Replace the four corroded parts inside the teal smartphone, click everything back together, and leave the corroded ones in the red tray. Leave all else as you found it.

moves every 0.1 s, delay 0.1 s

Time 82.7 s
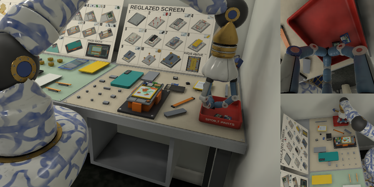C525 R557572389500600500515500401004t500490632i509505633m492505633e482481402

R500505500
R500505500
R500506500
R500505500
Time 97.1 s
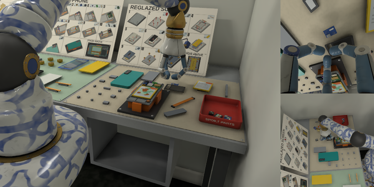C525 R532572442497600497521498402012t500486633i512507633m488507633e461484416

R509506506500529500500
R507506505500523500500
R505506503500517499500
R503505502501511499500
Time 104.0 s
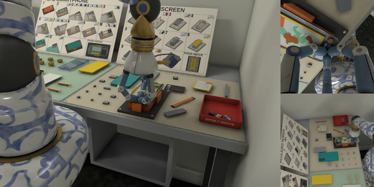C525 R504570391497600500466499406005t500489633i509505633m491505633e439461396

Rt500498500
hold
R501499500
R501497500
R500495500
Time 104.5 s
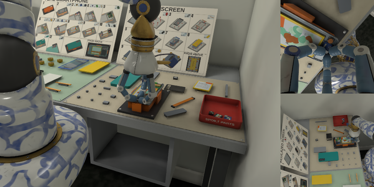C525 R504570391497600500466499406009t500487633i511506633m489506633e439461396

R499493500
R500493500
hold
hold
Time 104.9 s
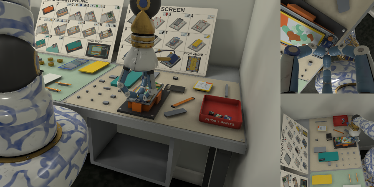C525 R504567391497600500466499406009t500487633i511506633m489506633e438460394

hold
R502498504500498500500t500497500i503501500m498502500
R505496510500495500500
R510496519500489500500t500495500i505503500m496503500
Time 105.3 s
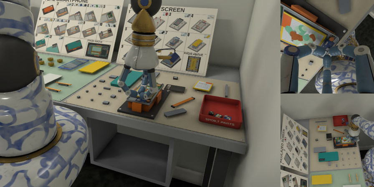C525 R504567392497600500468499405011t500486633i512507633m488507633e438460395

R515496527500482500500t500498500i502501500m498501500
R520497535501476500500t500495500i505503500m494503500
R523498542501470499500t500496500
R525499548501464499500m496502500
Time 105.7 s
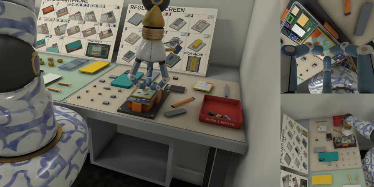C525 R512565406497600499498499400021t500481633i516509633m484509633e442462398

R527500552502461499500
R529502553502460499500
R529503554502459499500e527523520
R529505554502459499500
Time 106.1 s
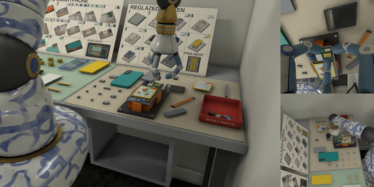C525 R524566428498600498555499416026t500479633i518510633m481511633e453469405

R528506553502460499500
R527508549503464500500
R524510544503468500500
R520512537502474499500
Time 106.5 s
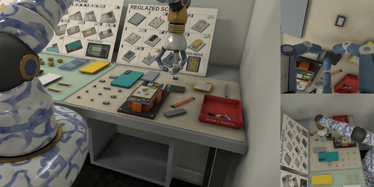C525 R536569451499600498591500460026t500479633i518510633m481511633e467482413

R516514529502481499500
R510513518502489500500
R505511508
R502506503501499499500
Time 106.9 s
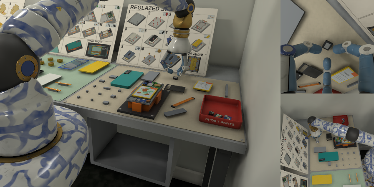C525 R541574462499600499599501483026t500479633i518510633m481511633e477494416

hold
hold
hold
hold
R500502499
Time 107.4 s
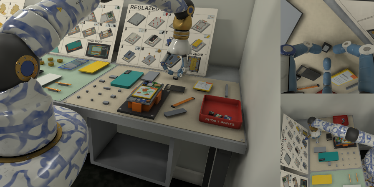C525 R542575462500600500599500483026t500479633i518510633m481511633e477495416

R499504499
R499505499
R500506500
R500505500
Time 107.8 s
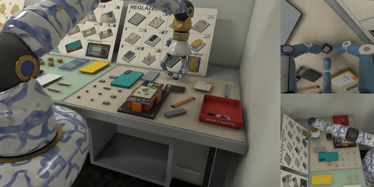C525 R541577462500600500599500483026t500479633i518510633m481511633e477495416

R500503500
R500502500
hold
R500501500
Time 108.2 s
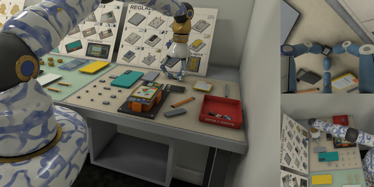C525 R541579462500600500599500483026t500479633i518510633m481511633e477496417

Rt500504500i497499500m503499500
Rt500506500i495497500m505497500
hold
Rt500504500i495497500m505497500
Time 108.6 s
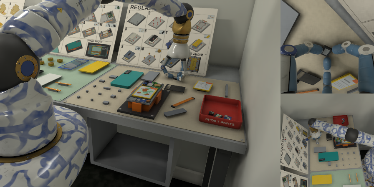C525 R541579462500600500599500483022t500482633i517510633m483510633e477496417

Rt500500499i497498498m503498498
Rt500502497i495498496m505497496
hold
Rm505498497
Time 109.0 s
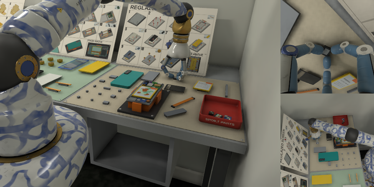C525 R542579462500600500599500483019t500482633i516508633m484508633e477496417

hold
R500498500
R500497500
R500496500
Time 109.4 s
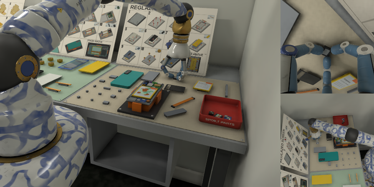C525 R541579462500600500599500483019t500483632i516509633m484509633e477496417

R500495500
R500494500
R500495500
R500497499
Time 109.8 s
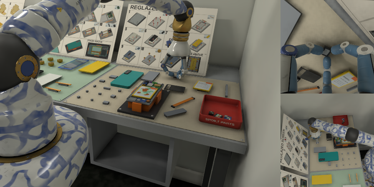C525 R541577462500600500599500483019t500483632i516509633m484509633e477495416

hold
R500499500
hold
R500499499
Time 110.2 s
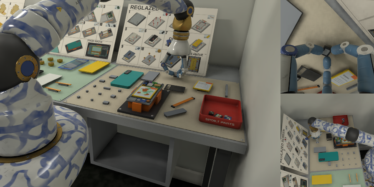C525 R541576462500600500599500483019t500483632i516509633m484509633e477495416

R499495498500499500500
R496491495500497500500
R491488486500491500500e487481495
R486485477500486500500e481472491
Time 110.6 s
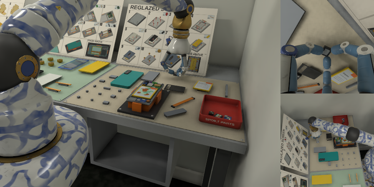C525 R541574461500600500599500486019t500483632i516509633m484509633e476492415

R480486469500480500500
R475489462500475500500
R472491456499472500500
R469492452499469499500
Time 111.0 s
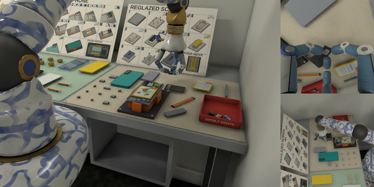C525 R533568448501600501599499515019t500483632i515509633m484509633e467477408

R468494450499468499500
R467495448499467500500
R467497449498467500500
R468498450499469500500
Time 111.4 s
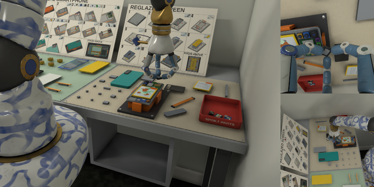C525 R519566426502600502581497559019t500483632i515509633m484509633e458460390

R471500454499472500500
R474501458499475500500t500502499m505498496
R477502464499480500500
R481503470499485500500
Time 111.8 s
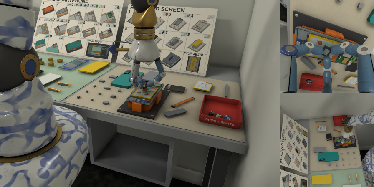C525 R506566405503600503548496587019t500483632i515509633m484509633e452450369

R487504479499491500500
R493504488499496501500
R497503495
R499501498
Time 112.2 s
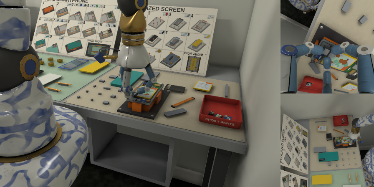C525 R500567396502600503534496594019t500482632i515509633m484509632e450448360

R500500499499500500500
R500499500
hold
R500500500
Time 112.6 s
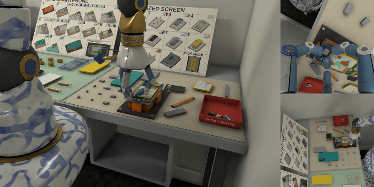C525 R499568395502600502534497594019t500482632i515509633m484509632e450448360

R501502500499500503500
R501503500499501505500
R501503501
R500502500500500501500
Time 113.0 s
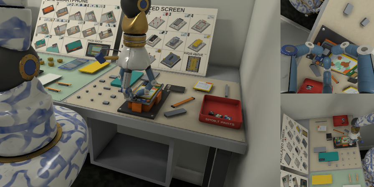C525 R499568395498600501535499594019t500482632i515509633m484509632e451449363

R500502500
hold
R500501500
R500502500
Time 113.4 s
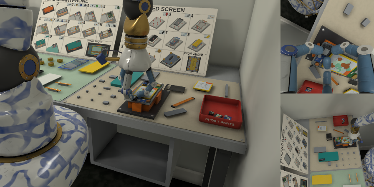C525 R499569395497600501535500594019t500482632i515509633m484509632e452449365

hold
R500501500
R500500500
hold
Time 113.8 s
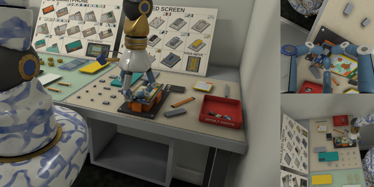C525 R499570395497600501535500594019t500482632i515509633m484509632e452449365

hold
Ri495497497m504498499
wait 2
Rt500501499i498499498m502499499
Rt500501500i500501500m500500499
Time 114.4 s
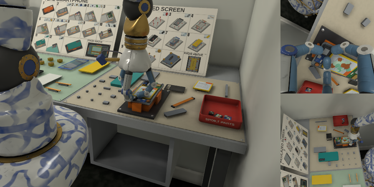C525 R499570395497600501535500594019t500482632i516508633m485509632e452449365

Rt500499500i501501500m499501500
Rt500498500i502501500m498501500
Ri502501500
Rt500498500m498501500
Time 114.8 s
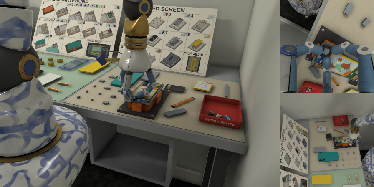C525 R499570395497600501535500594021t500481632i516509633m484509632e452449365

R500497500m498501500
R500494500
R500489500m500501501
R500485500
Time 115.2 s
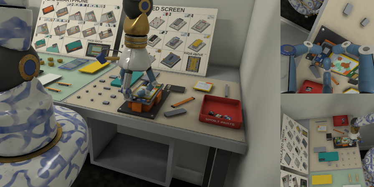C525 R499569395497600501535500594024t500480632i518510633m482510632e451449364

R500487499m500500501
R500493500
hold
hold
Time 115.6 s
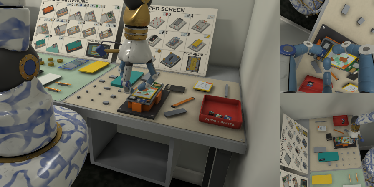C525 R499564395497600501535500594025t500479632i518510633m482510633e450448359

hold
Rt500497502i502502502m498502502
Rt500485511i514508511m487508511
Rt500464516i533519516m467519516
Rt500450512i546527512m454526512
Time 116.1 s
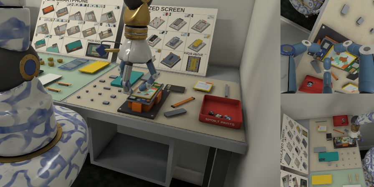C525 R499564395497600501535500594040t500471639i524514639m476514639e450448359

Rt500454504i541524504m459524504
Rt500471498
hold
hold
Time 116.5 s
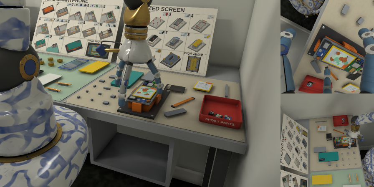C525 R499564395497600501535500594142t500420647i569540647m431540647e450448359

hold
Rt500502500i498499499m501499499
hold
R500499500t500505500i497498499m503498499
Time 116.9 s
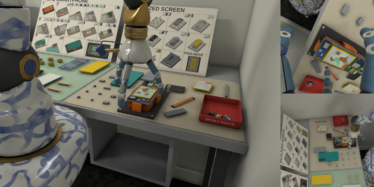C525 R499564395497600501535500594142t500419646i569540647m431540647e450448359

R501498501t500504501i497498501m503498501
Rt500507502i493496503m507496503
R502499502t500503500i497498500m503498500
R502499503t500502499i497498499m503498499
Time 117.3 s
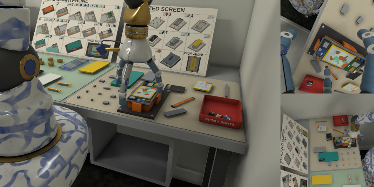C525 R500563396497600501535500594133t500426648i564537648m435537648e450448359

R503499503t500501499
R503499503t500502499i498499499m502499499
R503499503500500499500t500503500i497498500m503498500
R503499503t500504500i496497500m505497500
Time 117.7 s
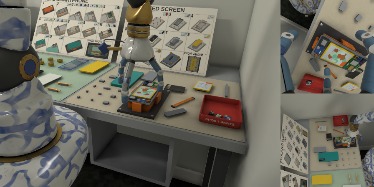C525 R501563397497600501535500594127t500428647i562536647m438536647e450448361

R504500504t500504500i496498500
R504500504i496498500m504498500
R504499504t500503500i496498500m504498500
R504499504500500499500t500502500i495497500m505497500
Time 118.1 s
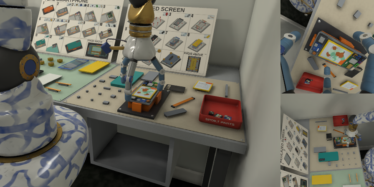C525 R503562399498600501535500594117t500433647i557533646m443533647e451449363

R504500505t500503500
R504500505t500508500i495497500m505497500
R504500504t500504500
R504500504t500507500i495497500m505497500
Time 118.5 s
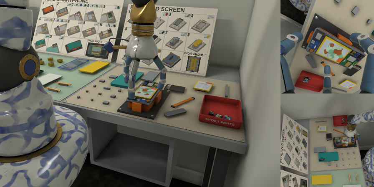C525 R504562401499600501535500594105t500438647i552530646m448530646e452449365

R504500504500500499500t500499500
R504500503t500504500i492495500m508495500
R504500503t500501500i496498500m504498500
R503501504t500508500i495497500m505497500
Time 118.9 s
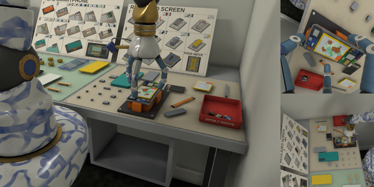C525 R506563402499600501535499594094t500441647i546526646m454527646e452450367

R503501503t500501500i498499500m502499500
R503501502t500504500i493496500m507496500
R502501502t500502500i497498500m503498500
R502500503t500508500i496498500m504498500
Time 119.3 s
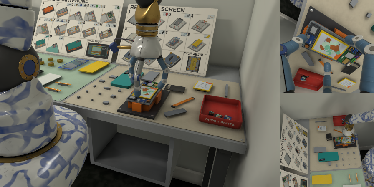C525 R508563404500600501534499594084t500445647i541524646m459524646e453450369

R502500502t500501500
R501501501t500504499i493496499m507496499
Rt500503500i499499500m501499500
Rt500505500
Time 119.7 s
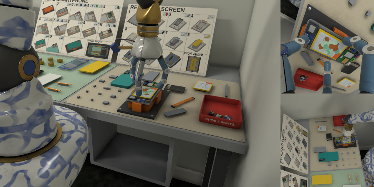C525 R508563404500600501535499594074t500450646i537521646m463521646e454451370

Rt500505501i500500501m500500501
Rt500505500
Rt500501500i497499500m503499500
Rt500505499i492496499m508496499
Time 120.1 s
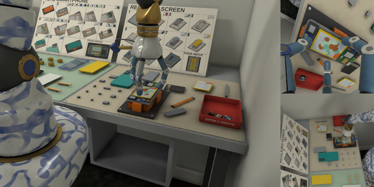C525 R508563404500600501535499594070t500456647i537521647m463521647e454451370

Rt500502500i499500500m501500500
Ri501501500m499501500
hold
Rm498501500
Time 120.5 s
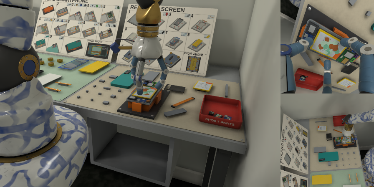C525 R508563404500600501535499594065t500458647i535520647m465520647e454451370

hold
R500501500i501500500
R500502500500500499500
R501503500
R500504500
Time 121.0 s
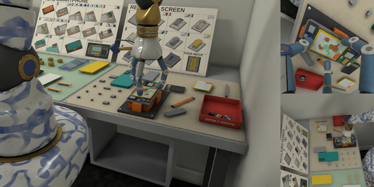C525 R508564404500600501534499594067t500458647i536521647m464521647e454451370

R500505500
R500504500
R500503500
hold
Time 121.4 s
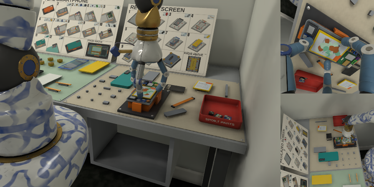C525 R508566404500600501535499594067t500458647i536521647m464521647e454451372

R500501500
Rt500503500i498499500m502498500
Rt500508500i493496500m507496500
Rt500512500i490494500m510494500
Rt500502499i497498499m503498499
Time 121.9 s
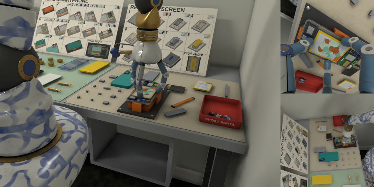C525 R508566404501600501535499594063t500461647i535520647m466520647e454451372

Rt500506498i492496498m507496498
Rt500505498i490495497m510495497
Rt500507499i489494497m511494497
Ri488494497m512494497
hold
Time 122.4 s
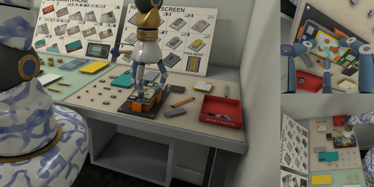C525 R508566404500600501535499594054t500467646i532517646m468517646e454451372

R500499500t500506498
R500498500
R500496500
R500495500
R500495500
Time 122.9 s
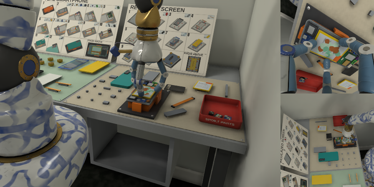C525 R508565404500600501535499594054t500467646i532517647m468517647e454451371

R500495500
R500496500
hold
hold
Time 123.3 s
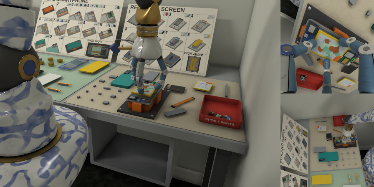C525 R508564404500600501534499594054t500467646i532517647m468517647e454451370

hold
R506497499500503500500
R513495498500508500500
R524494497499517500500
R534495495499526500500
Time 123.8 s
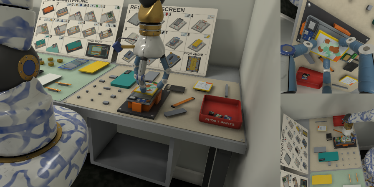C525 R511562404500600501540499592054t500468646i532517647m468516647e454451371

R544497494500535500500
R551499493500542499500
R555500493500546499500
R556502492500547499500e532527531
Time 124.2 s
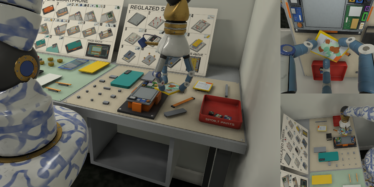C525 R529561402500600500580500560053t500468645i532516647m468516647e463456381

R555504491500546499500e534530529
R553506492500543498500
R546508493500536498500
R538510494500529499500
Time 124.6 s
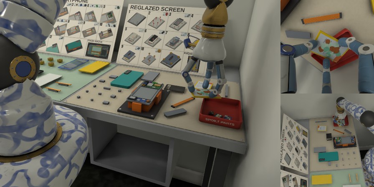C525 R554562398500600499600500495053t500468645i532516647m468516647e479470393

R525510497501518499500
R514510498501509499500
R505506499
hold
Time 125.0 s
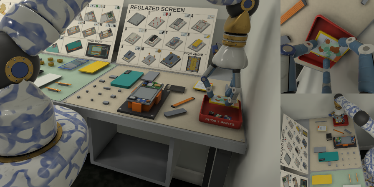C525 R566567396500600499594500465053t500468645i532516647m468516647e489479395

R500500501500500499500
hold
hold
R499501500499499499500
